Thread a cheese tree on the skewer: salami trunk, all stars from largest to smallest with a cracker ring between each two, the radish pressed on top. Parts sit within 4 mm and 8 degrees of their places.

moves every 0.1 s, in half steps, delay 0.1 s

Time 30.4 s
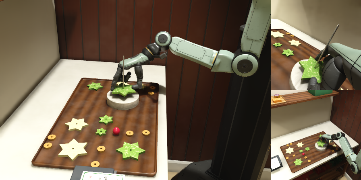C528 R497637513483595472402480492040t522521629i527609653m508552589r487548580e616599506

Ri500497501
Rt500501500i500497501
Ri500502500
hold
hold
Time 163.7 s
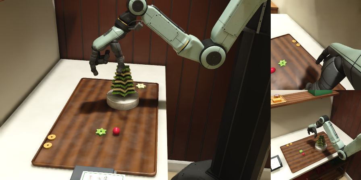C528 R479607487507600493402506482045t521512648i520600649m508552589r487548579e579591503

R445560435t500498500
R445562435500500500500t499498500
R446560438
R446560438
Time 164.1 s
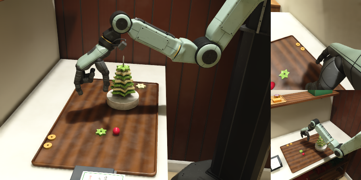C528 R467620472510599494402508480047t520511649i519602650m508552589r487548580e571587498

R446562438498502499500
R449558441
R455552443497500501500
R460546446499498502500
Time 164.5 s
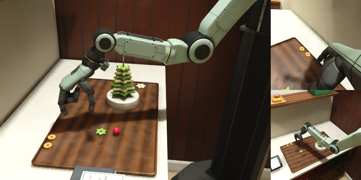C528 R454634457512599494402510481047t520510649i519602650m508552589r487548580e558578490

R464542452500498500500
R475532463
R485518478499500502500
R493508491
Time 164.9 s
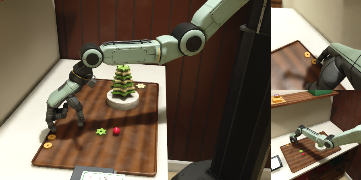C528 R448642447513599494403512479047t520510649i519602650m508552589r487548580e551571485

hold
hold
hold
R500502500
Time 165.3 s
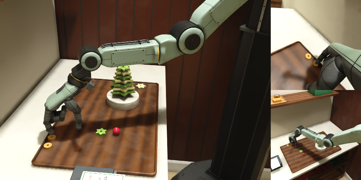C528 R447643446512599494403511479047t520510649i519602650m508552589r487548580e550570485

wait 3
R500500500
hold
hold
R499500502
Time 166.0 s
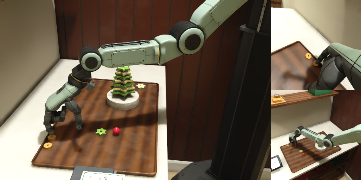C528 R447643446512599494403511479047t520510649i519602650m508552589r487548580e550570485

R497506501
R496512498
R498516499500498500500
R502514501
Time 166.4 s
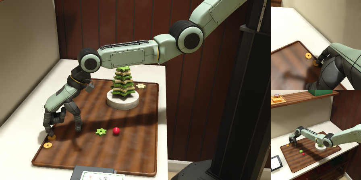C528 R446645446512599494403511478047t520510649i519602650m508552589r487548580e549569485

R511510500
R522508499
R529506497
R534506497
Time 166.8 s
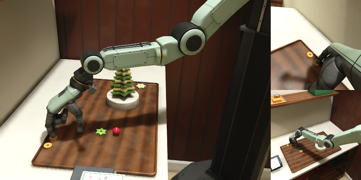C528 R449645446511599493403509478048t520510649i519603650m508552589r487548580e551571485

R536506498i500498500
R536506498
R533506499
R529504497i500497500
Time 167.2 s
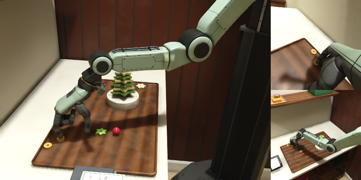C528 R456645445511599493403509478048t520510649i519603650m508552589r487548580e559577486

R519492497
R501478498500500500500
R474474495499502506500i501500500
R454482491499504513500i500501500
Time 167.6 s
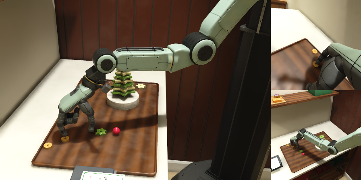C528 R457643445510599493403508479046t520510649i519600650m508552589r487548580e562580487

R456502492499500513500
R467516495496498509500
R481518498
R489510500
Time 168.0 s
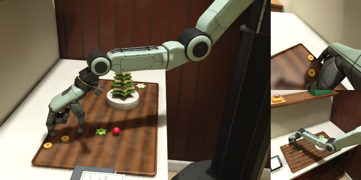C528 R449644443503600492402501479047t520510649i519601650m508552589r487548580e557576485

R497504501501500503500
hold
hold
hold
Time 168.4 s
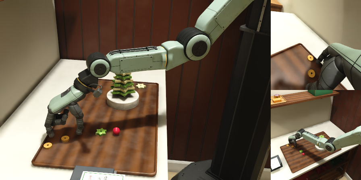C528 R448644443502600492402500479047t520510649i519601650m508552589r487548580e556575485

R500502500t500502497i500497494
R500504500t500507490i501494488
R500504500t502510483i502492484
R500504500t502509484i502492487
R500506500t502509490i502491493
